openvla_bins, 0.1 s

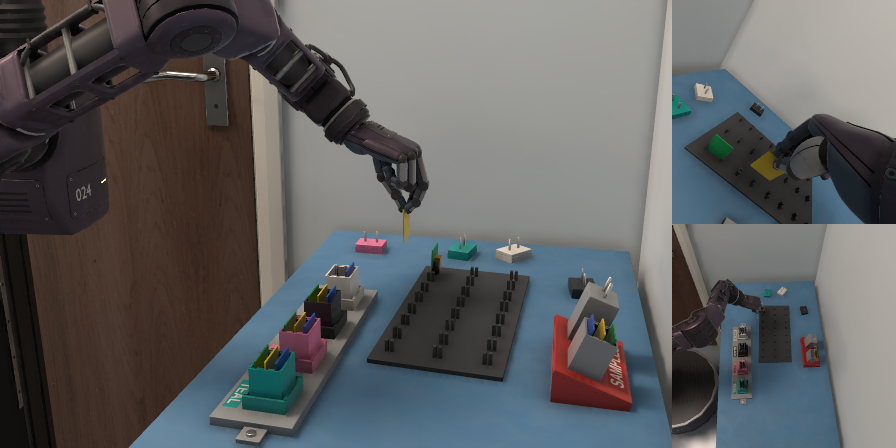R 89 -26 992, 19 95 24, 94 -10 -33, 0, tips 13 37 104, 20 44 105, 5 44 105, -8 34 51, -17 33 46. Base. Camera 400, -2 -96 -29

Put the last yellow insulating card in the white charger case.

111 131 122 127 128 126 0 128 128 128 128 128 128 128 128 128 128 128 126 128 128 127 128 128 128
